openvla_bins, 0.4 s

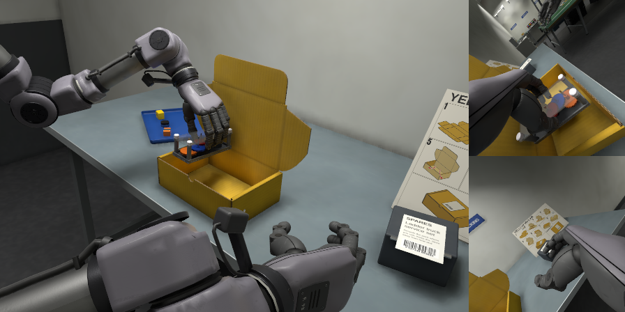R 95 95 475, 7 -21 98, 99 10 -5, 47, tips 15 16 125, 23 78 125, 5 78 125, -14 78 122, -35 79 110. L -75 -39 906, 7 90 44, -69 -27 67, 39, tips 15 -20 124, 23 -75 125, 5 -73 125, -13 -77 122, -34 -74 109. Base. Camera 1317, 4 -88 -47

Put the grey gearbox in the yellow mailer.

128 128 128 128 128 128 124 128 128 128 128 128 128 128 128 128 128 128 128 128 128 128 132 174 148 127 128 128 64 128 130 128 128 126 128 128 128 128 128 128 128 128 129 128 128 128 128
